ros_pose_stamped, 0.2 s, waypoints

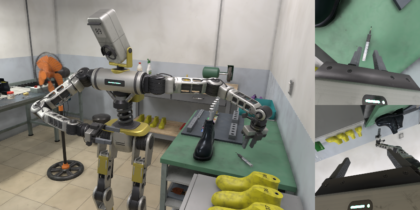R 288 86 147, -15 98 -9, -98 -15 10, 110. L 27 709 96, -28 -19 -94, -55 83 0, 34. Base. Camera 1240 608 624, -91 -29 -28, -32 95 4
right_pose: {position: {x: 0.2880, y: 0.0855, z: 0.1469}, orientation: {x: -0.538, y: 0.508, z: 0.533, w: 0.411}}
right_gripper: {position: 0.1100}
left_pose: {position: {x: 0.0271, y: 0.7085, z: 0.0958}, orientation: {x: 0.284, y: -0.944, z: 0.049, w: 0.163}}
left_gripper: {position: 0.0336}
base: {forward: 0.0000, left: 0.0000, turn_left: 0.000}

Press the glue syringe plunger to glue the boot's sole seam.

right_pose: {position: {x: 0.2881, y: 0.0855, z: 0.1471}, orientation: {x: -0.538, y: 0.508, z: 0.532, w: 0.411}}
left_pose: {position: {x: 0.0267, y: 0.7085, z: 0.1143}, orientation: {x: 0.284, y: -0.943, z: 0.051, w: 0.166}}
base: {forward: 0.0001, left: 0.0000, turn_left: 0.000}
